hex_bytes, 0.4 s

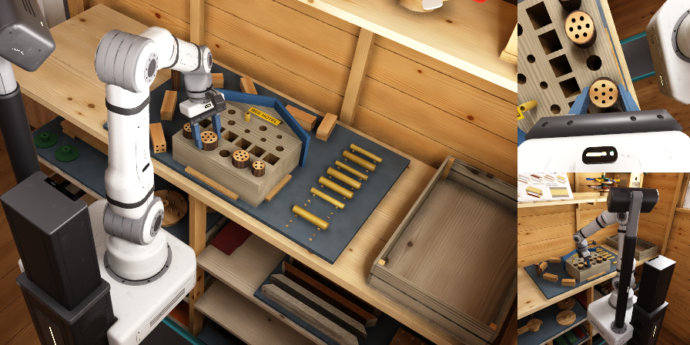R -44 1050 1143, 17 97 -19, -76 1 -65, 51. Base. Camera 2049, 6 71 70, 100 -9 0

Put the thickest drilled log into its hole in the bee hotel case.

800800800800800800667800800800
